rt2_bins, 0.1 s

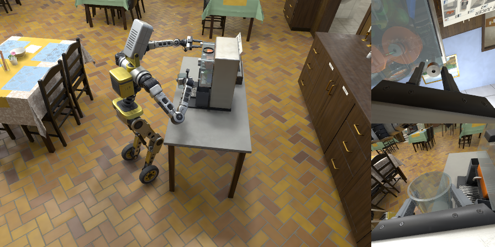R 396 -135 293, 34 85 -41, 93 -37 1, 78. L 709 12 451, 72 -70 0, 60 62 50, 42. Base. Camera -709 -1548 1487, 46 56 -69, 79 -61 3

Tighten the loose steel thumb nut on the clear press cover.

0 128 128 128 128 128 128 97 128 128 128 98 158 126 158 128 128 128
